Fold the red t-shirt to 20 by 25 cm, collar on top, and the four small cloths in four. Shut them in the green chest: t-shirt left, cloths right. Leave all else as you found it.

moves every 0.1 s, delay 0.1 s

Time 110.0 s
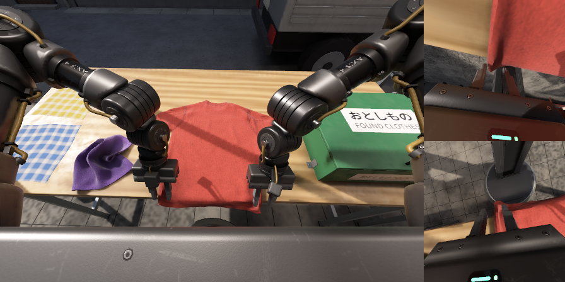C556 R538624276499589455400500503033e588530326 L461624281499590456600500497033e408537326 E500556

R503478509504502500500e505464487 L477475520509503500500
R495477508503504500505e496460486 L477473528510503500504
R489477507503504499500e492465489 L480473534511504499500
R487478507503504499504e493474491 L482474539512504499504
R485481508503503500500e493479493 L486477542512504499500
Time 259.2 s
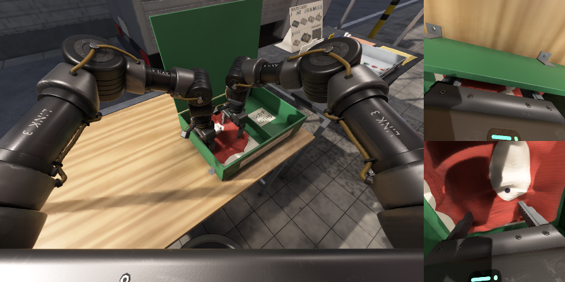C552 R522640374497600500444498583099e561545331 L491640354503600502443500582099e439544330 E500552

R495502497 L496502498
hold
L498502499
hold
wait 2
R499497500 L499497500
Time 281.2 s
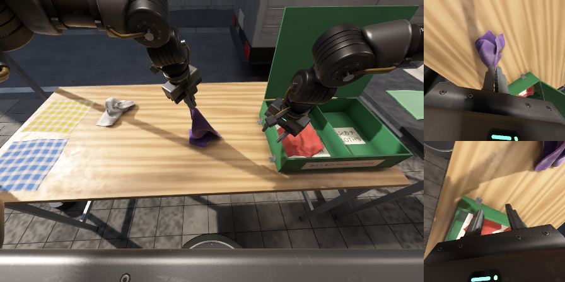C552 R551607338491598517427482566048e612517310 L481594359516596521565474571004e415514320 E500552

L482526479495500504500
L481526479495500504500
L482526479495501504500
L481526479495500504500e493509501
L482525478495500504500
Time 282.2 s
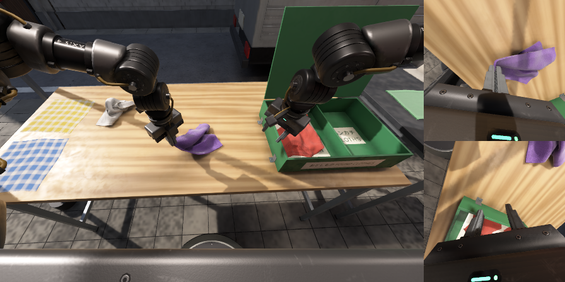C552 R551607338491598517427482566048e612517310 L462620337504600505567494574003e405526322 E500552

L480522477495500505500
L481520477495500504500
L481519478495500504500
L483516481496500503500
L487511485497500502500
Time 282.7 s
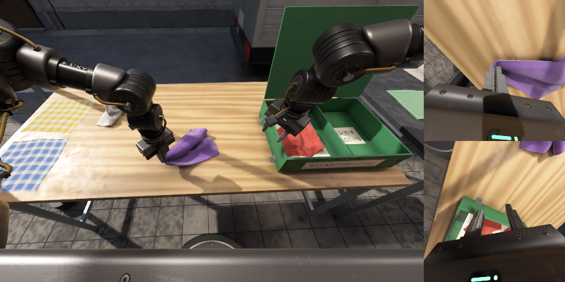C552 R551607338491598517427482566048e612517310 L452631326497600497567505574003e401533322 E500552

L491507490498500502500
L495504494
hold
hold
hold
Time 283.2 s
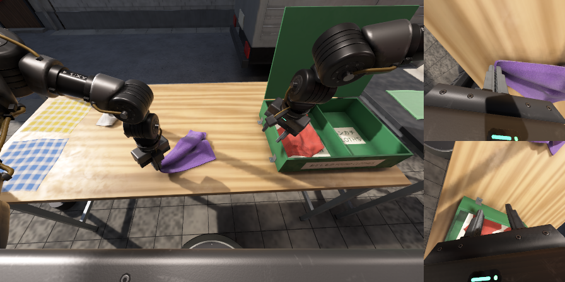C552 R551607338491598517427482566048e612517310 L448635321494600494567508574003e399536322 E500552

hold
R492501499500499500500
R483503499499497500500
R473506499498495500500
R466508499498494500500
R462511499498494500500 L500500500
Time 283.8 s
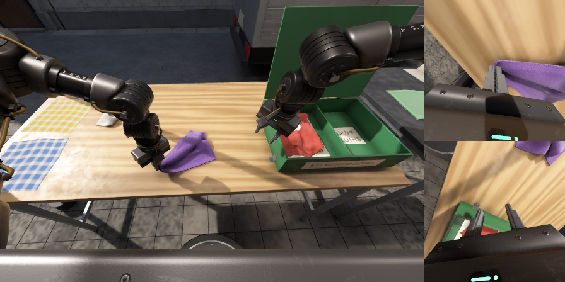C552 R543609338490598515424483563048e607518314 L448634321494600494567508574003e399536322 E500552

R461514498497493499500
R463516498497493499500e462507517
R464517499498493500500
R465519499498493500500
R466520499497493500503
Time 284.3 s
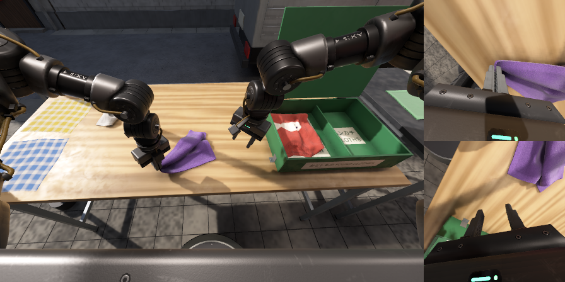C552 R524616337490599509417487554048e588522323 L448635321494600494567508574003e400536322 E500552

R468522499497493499500
R470522500498493499500
R472524500499493499500
R474526500499494499500
R477527501499495498500
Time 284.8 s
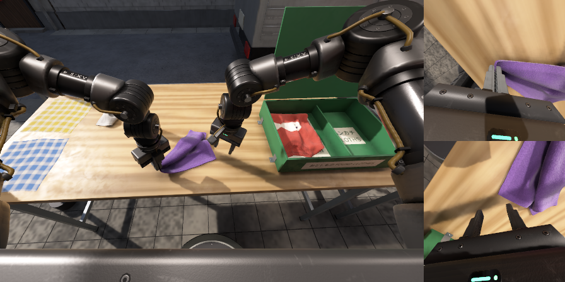C552 R509628337491600504411490544051e571531328 L448635321494600494567508574003e400536322 E500552

R481525502500496498500e472516503
R486521501500497499500e480513502
R491515501500498500500e488510501
R496507500
R499502500501499500500
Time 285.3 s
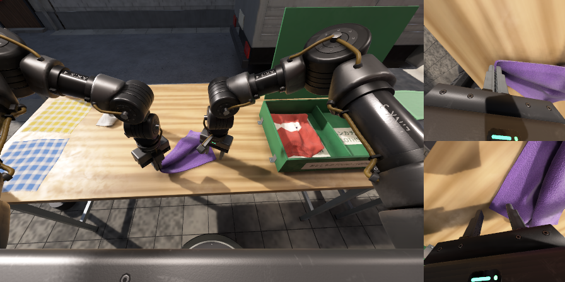C552 R501639338493600502408493539051e559539330 L448635321494600494567508574003e400536322 E500552

hold
hold
hold
R500501500
R501504500
R502507499
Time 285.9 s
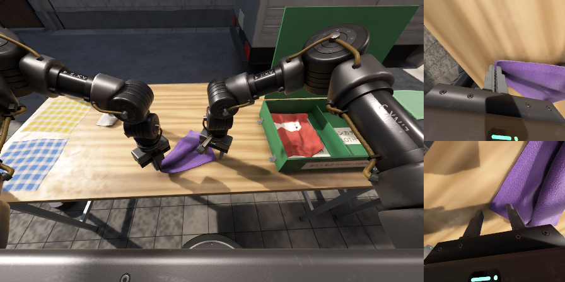C552 R501639338493600503408493538051e559539330 L448635321494600494567508574003e399536322 E500552

R502508499
R502507499
R502507499
R502506500
R501504500
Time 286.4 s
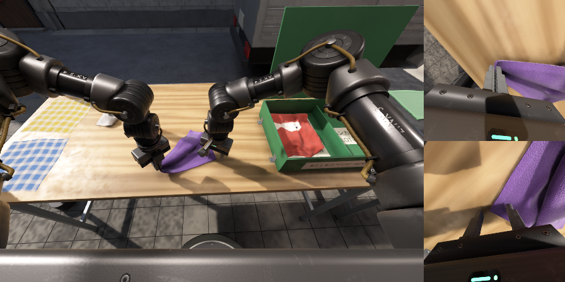C552 R502642337493600503408493538051e559542330 L448635321494600494567508574003e399536322 E500552

R500503500
R500503499
hold
R500503500
R499503500500500500487
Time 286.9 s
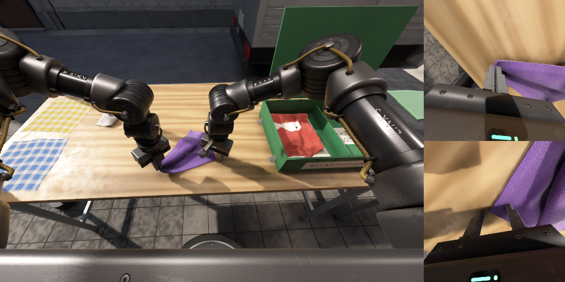C552 R502644338493600503408493538051e559543330 L448635321494600494567508574003e399536322 E500552

R496502501
R493502503500500501478
R493502503
R494502502500500500490
R494502502500500500490
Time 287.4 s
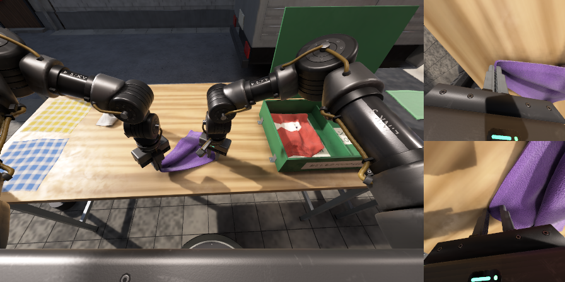C552 R500644338493600503408492538018e557543330 L448635321494600494567508574003e400536322 E500552

R495502502500500500492
R494502503500500500493
R495502502
hold
hold
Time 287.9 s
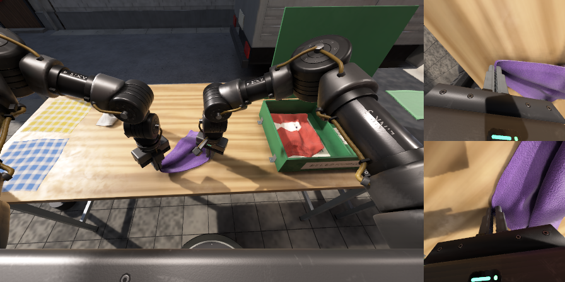C552 R497644340493600503408492538008e555544330 L448635321494600494567508574003e399536322 E500552

hold
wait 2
R501496500499503499500 L500496502500498499500
R503489501497507499500 L501492505501495497500
R504480503496511500500 L502487508501492495500e489491493
R505473504496513500500 L503483511502490494500e485488491
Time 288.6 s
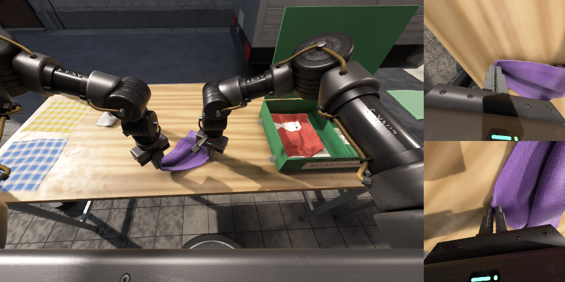C552 R498641340494600501410494544007e555543330 L449633322497600494564506577003e398535321 E500552

R507468505495515500500 L504478514502488493500
R508467505495516500500 L505477515502487492500
R508466507496516502500 L505475517502488492500
R509467508498515504500 L506475518503489493500
R509465510500515507500 L507472521503490493500
